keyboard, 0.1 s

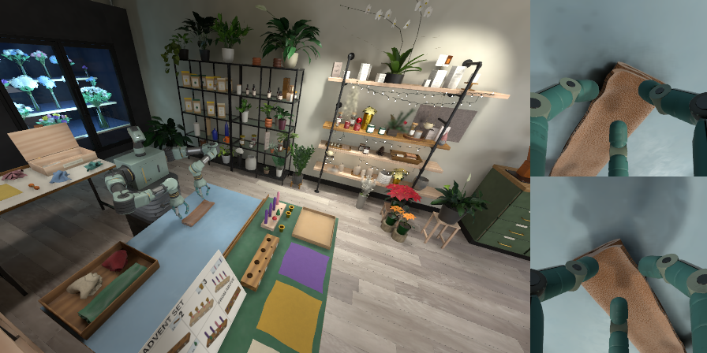R -517 964 1033, 18 98 -7, -14 10 98, 42, tips 0 -29 146, 25 14 147, -25 15 146. L -427 963 1261, 18 98 -7, 78 -10 62, 41, tips 0 29 147, 25 -14 147, -25 -15 146. Base. Camera 1039, 3 51 86, 100 -6 0

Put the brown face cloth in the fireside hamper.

L> a1
